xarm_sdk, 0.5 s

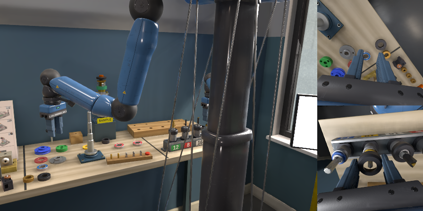R 332 -333 144, 0 0 -100, -5 100 0, 49. L 351 491 190, 0 -1 -100, -59 81 0, 30. Base. Camera -702 635 548, 83 -50 -24, -51 -86 2
right.set_servo_cartesian([332.0, -332.5, 143.9, 179.9, -0.2, -176.8])
right.set_gripper_position(446)
left.set_servo_cartesian([350.9, 490.8, 189.6, -179.7, -0.2, -143.8])
left.set_gripper_position(274)
base.move(0.0, 0.0, 0.0)

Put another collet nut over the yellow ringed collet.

right.set_servo_cartesian([331.6, -332.0, 106.4, 179.9, 0.0, -176.8])
right.set_gripper_position(356)
left.set_servo_cartesian([351.6, 490.1, 189.7, -179.8, -0.2, -143.8])
base.move(0.2, -0.2, 0.0)
